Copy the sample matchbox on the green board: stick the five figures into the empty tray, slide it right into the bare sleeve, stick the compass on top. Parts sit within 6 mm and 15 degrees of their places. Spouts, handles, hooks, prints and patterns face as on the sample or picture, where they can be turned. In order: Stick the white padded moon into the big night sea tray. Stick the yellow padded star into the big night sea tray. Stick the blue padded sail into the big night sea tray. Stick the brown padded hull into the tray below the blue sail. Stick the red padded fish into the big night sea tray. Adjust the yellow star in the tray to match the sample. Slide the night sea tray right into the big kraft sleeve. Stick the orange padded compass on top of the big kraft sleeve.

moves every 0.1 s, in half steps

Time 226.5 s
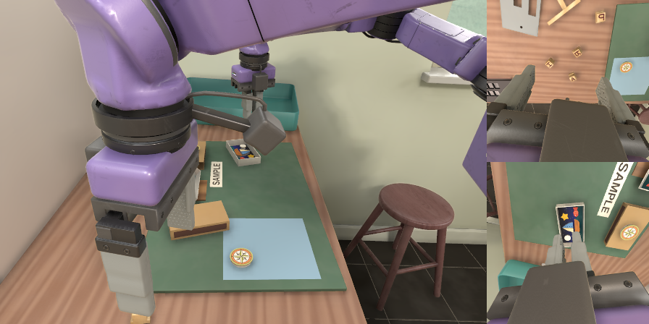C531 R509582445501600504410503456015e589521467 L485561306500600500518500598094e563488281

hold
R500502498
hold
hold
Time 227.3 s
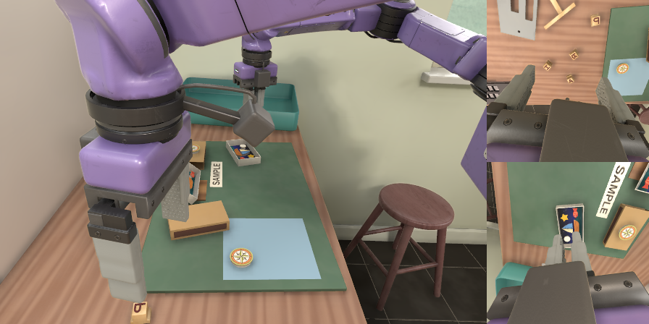C531 R510581448500600500409500458015e589521470 L480561311499600501521500598094e556488284

R492508508 B537499463
R496506506 B526499474
hold
R512488491 L516492491
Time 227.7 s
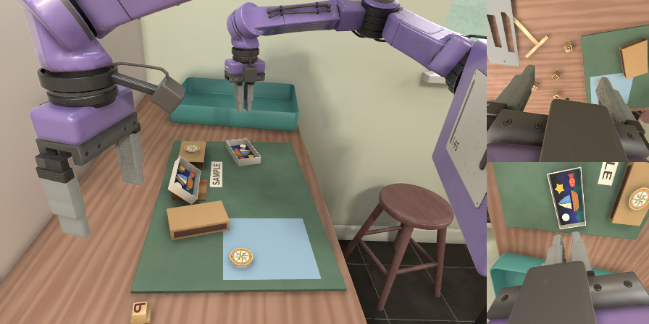C531 R504584462501600499406501465015e589521476 L463563328501600499529500596094e541488294

hold
hold
hold
hold
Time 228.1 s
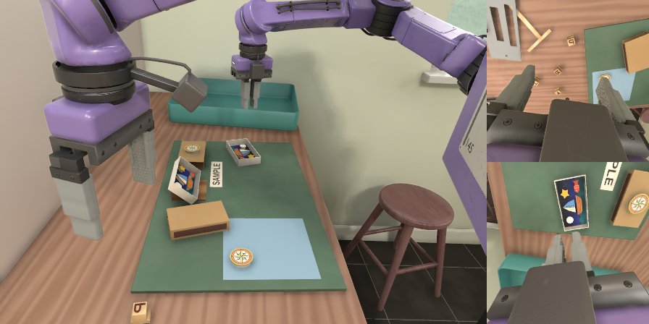C531 R507581460500600500407500464015e588521476 L468561325499600500528500596094e542488293

L492506504
hold
hold
hold
